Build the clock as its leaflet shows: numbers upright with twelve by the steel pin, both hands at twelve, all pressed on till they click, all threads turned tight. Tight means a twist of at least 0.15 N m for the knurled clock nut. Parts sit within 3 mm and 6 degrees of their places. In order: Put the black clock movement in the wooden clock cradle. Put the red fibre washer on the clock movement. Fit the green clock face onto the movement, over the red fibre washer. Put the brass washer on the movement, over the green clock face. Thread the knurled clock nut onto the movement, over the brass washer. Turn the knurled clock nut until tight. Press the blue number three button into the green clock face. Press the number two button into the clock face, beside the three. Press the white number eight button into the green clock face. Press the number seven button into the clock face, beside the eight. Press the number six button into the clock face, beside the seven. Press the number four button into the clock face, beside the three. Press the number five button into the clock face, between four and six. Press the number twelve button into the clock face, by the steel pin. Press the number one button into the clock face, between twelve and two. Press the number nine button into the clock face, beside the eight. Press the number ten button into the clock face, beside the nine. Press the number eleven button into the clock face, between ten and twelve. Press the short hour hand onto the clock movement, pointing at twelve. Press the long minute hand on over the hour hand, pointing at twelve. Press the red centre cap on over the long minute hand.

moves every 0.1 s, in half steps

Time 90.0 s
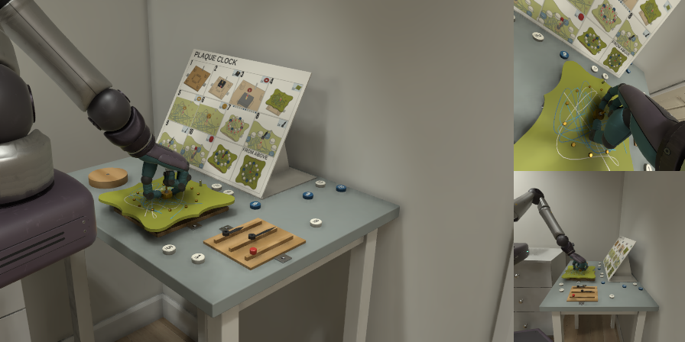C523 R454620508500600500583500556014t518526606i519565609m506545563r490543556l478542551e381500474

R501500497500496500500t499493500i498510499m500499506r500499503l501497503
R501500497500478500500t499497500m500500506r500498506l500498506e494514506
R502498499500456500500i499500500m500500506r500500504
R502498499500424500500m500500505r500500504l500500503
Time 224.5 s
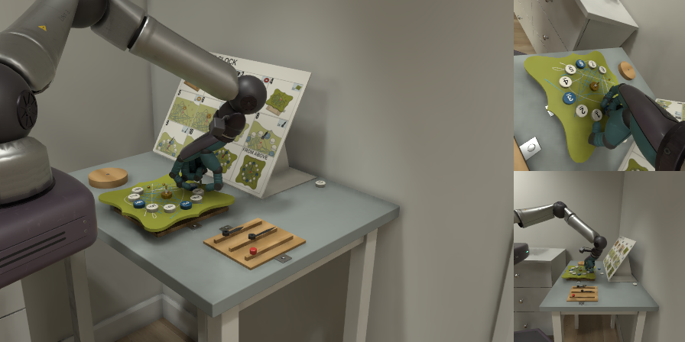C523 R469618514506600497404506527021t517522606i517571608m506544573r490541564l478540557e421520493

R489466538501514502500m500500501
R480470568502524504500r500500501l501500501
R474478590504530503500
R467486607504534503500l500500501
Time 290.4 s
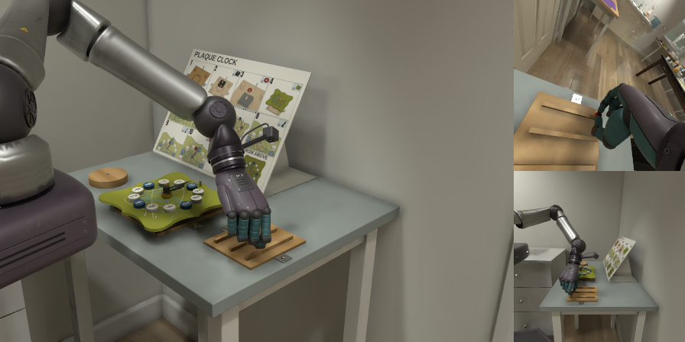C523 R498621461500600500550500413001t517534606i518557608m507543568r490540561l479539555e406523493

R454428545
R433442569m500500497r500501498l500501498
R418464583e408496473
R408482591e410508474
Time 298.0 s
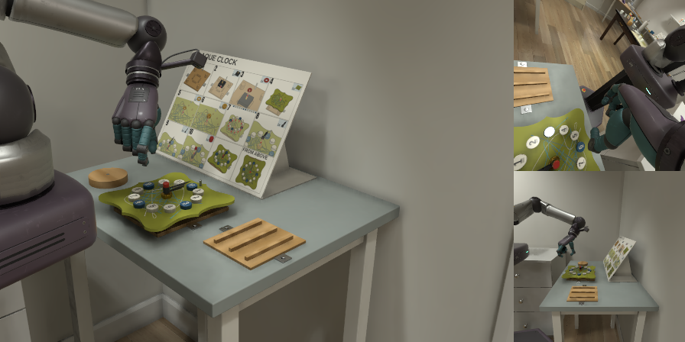C523 R450590484500600500499500400034t516513609i515580610m506544574r490540566l479539560e372511475

hold
hold
hold
hold
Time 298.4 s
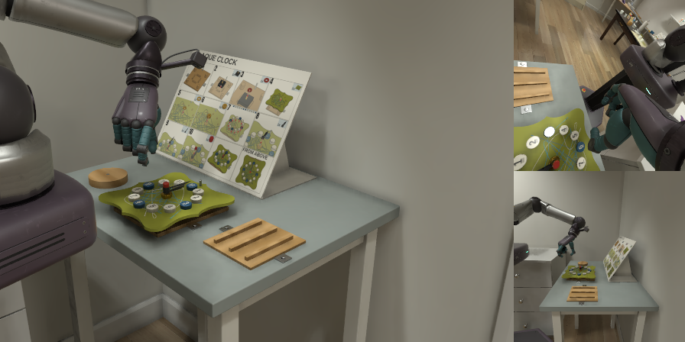C523 R450590484500600500499500400034t516513609i515580610m506544574r490540566l479539560e372511475

done
